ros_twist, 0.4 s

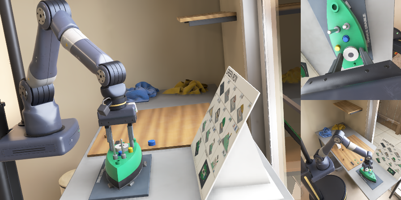R 420 -370 882, 0 0 -100, -100 0 0, 51. Base. Camera 591 -1496 1269, -6 97 -22, 99 3 -12

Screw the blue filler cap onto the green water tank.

twist: {linear: {x: 0.015, y: 0.037, z: 0.048}, angular: {x: 0.00, y: 0.00, z: 0.33}}
gripper: {position: 0.040}
cmd_vel: {linear: {x: 0.000, y: 0.000}, angular: {z: 0.000}}
